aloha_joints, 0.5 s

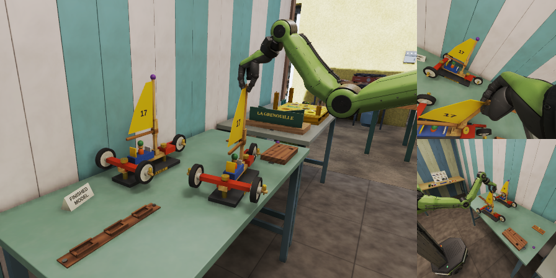R joints 63 11 77 -100 10, 700 -269 371, 5 1 -100, 95 -31 4, 2, tips 16 39 123, 23 55 125, 5 56 124, -10 43 56. Torso joints 689. Base. Camera 375 672 493, 43 -85 -31, -89 -46 3
[1.091, 0.194, 1.338, -1.750, 0.182, 0.02, 0.016, 0.039, 0.123, 0.023, 0.055, 0.125, 0.005, 0.056, 0.124, -0.010, 0.043, 0.056, 0.689, 0.000, 0.000, 0.000]

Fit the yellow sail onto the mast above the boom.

[1.091, 0.195, 1.337, -1.751, 0.182, 0.09, 0.016, 0.034, 0.123, 0.024, 0.059, 0.125, 0.006, 0.060, 0.125, -0.010, 0.042, 0.056, 0.690, 0.000, 0.000, 0.000]
